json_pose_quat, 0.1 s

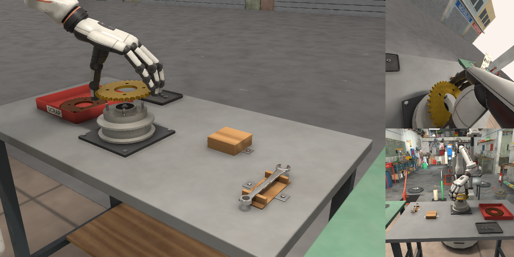R 572 7 124, 7 -9 -99, 69 -71 12, 136, tips 22 -17 174, 30 142 177, 6 143 178, -17 138 173, -40 136 151. Base. Camera 18 -751 409, 66 64 -39, 69 -73 -1
{"arm": {"position": [0.572, 0.007, 0.124], "rotation": [0.057, 0.924, 0.377, 0.017], "gripper": 0.136, "thumb": [0.022, -0.017, 0.174], "index": [0.030, 0.142, 0.177], "middle": [0.006, 0.143, 0.178], "ring": [-0.017, 0.138, 0.173], "little": [-0.040, 0.136, 0.151]}, "base": [0.000, 0.000, 0.000]}

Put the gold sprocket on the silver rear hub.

{"arm": {"position": [0.569, 0.014, 0.111], "rotation": [0.050, 0.924, 0.378, 0.012], "gripper": 0.124, "thumb": [0.018, -0.002, 0.176], "index": [0.029, 0.119, 0.181], "middle": [0.006, 0.129, 0.178], "ring": [-0.016, 0.134, 0.174]}}
